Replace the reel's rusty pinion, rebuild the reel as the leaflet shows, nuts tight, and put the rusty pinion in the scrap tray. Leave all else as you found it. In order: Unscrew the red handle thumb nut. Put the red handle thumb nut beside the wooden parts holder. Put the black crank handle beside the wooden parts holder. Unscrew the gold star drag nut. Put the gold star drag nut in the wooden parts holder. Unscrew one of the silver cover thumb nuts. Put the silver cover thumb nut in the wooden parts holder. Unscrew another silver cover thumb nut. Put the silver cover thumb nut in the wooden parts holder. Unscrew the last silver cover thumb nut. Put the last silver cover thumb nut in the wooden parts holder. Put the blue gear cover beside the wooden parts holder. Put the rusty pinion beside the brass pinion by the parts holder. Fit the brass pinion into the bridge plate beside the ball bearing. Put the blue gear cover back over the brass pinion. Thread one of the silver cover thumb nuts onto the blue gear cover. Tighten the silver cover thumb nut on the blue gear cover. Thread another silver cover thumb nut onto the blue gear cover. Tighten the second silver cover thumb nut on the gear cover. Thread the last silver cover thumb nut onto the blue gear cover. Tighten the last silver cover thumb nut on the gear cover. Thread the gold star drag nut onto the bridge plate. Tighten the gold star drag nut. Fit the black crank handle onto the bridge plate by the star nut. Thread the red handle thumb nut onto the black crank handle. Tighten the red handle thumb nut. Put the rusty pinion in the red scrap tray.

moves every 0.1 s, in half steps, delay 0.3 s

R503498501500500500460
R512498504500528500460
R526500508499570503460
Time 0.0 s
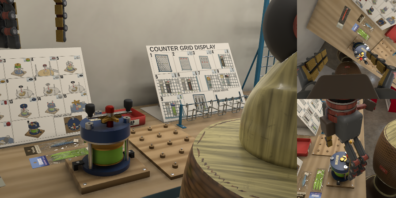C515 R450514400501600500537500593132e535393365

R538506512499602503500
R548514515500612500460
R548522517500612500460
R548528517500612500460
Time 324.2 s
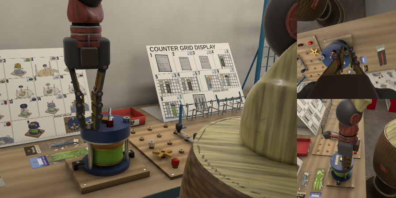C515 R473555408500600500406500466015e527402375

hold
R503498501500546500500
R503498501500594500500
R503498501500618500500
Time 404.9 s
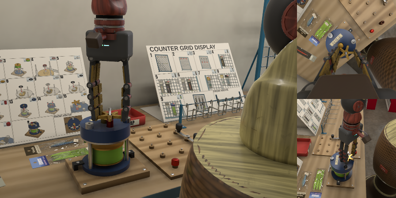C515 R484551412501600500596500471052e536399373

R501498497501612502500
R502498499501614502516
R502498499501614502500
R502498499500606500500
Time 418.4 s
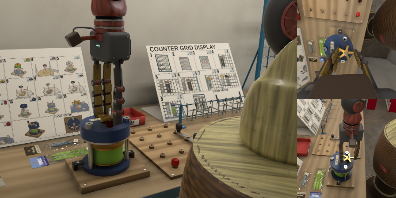C515 R484552411500600500553500415052e536399373

R504498499500604500500
R504498501501568502500
hold
R500498500500504500500
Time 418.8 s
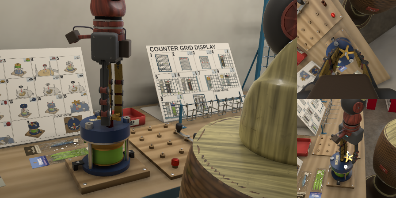C515 R484552411500600500487500401053e536399373

hold
hold
hold
hold
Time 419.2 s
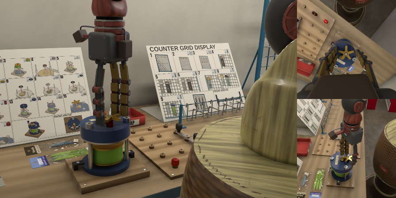C515 R484552411500600500458500409068e536399373

R502496499500454500500
R504498499500410500500
R504498501500388500500
R504498501500386500500
R503496501500386500500
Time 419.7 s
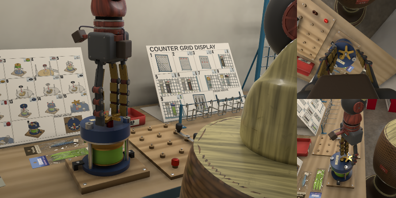C515 R484552411500600500467500406068e535399373

R504496501500386500500
R504496501500386500500
R504498501500384500500
R503498501500386500500
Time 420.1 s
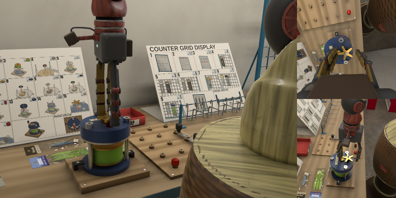C515 R484552411500600500545500411068e536399373

R501498504500386500500
R501496504500386500500
R501498502500386500500
R503498501501386502500
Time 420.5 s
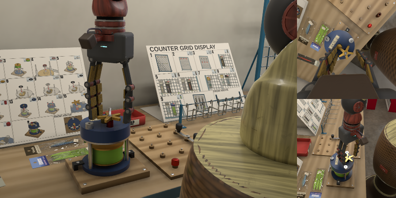C515 R485552412500600500596500471068e536399373

R503498501501386502500
R501496502502386499500
R501496502502386499500
R498498501500386500500
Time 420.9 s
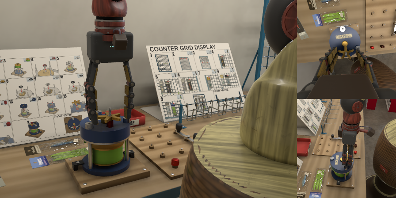C515 R484552412500600500587500549068e536399374

R500498500500386500500
R500498500500386500500
R500496500502386499500
R500496500501386502500
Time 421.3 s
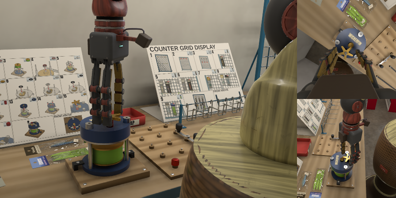C515 R484552412500600500524500597068e535399374

R499496498501386502500
R501498497500386500500
R501498497502386499476
R501498497502386499500
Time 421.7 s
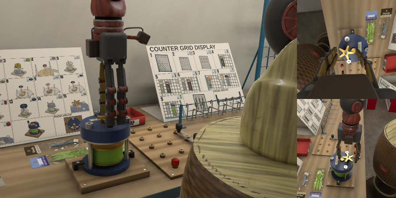C515 R484552412500600500447500585068e535399374

R501496497500394500500
R501496497500430500500
hold
hold
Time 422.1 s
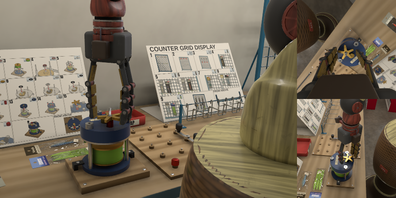C515 R483552412500600500402500520067e535400374

hold
hold
hold
R503498501500542500500
